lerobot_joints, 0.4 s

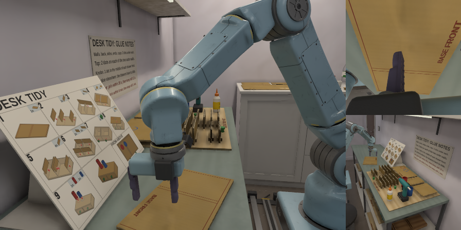R joints -12 25 22 104 -27 65 -68, 466 228 915, -6 0 -100, 100 -3 -6, 72. Torso joints 404. Base. Camera 374 657 1205, 19 -95 -26, -98 -19 -3
{"j1.pos": -11.9, "j2.pos": 24.6, "j3.pos": 22.4, "j4.pos": 104.3, "j5.pos": -26.9, "j6.pos": 65.5, "j7.pos": -68.1, "grip.pos": 100, "t1.pos": 404.4, "forward.pos": 0.0, "left.pos": 0.0, "turn_left.pos": 0.0}

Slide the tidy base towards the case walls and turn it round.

{"j1.pos": -16.7, "j2.pos": 25.0, "j3.pos": 23.2, "j4.pos": 103.8, "j5.pos": -27.2, "j6.pos": 65.6, "j7.pos": -63.0, "grip.pos": 100, "t1.pos": 404.4, "forward.pos": 0.0, "left.pos": 0.0, "turn_left.pos": 0.0}
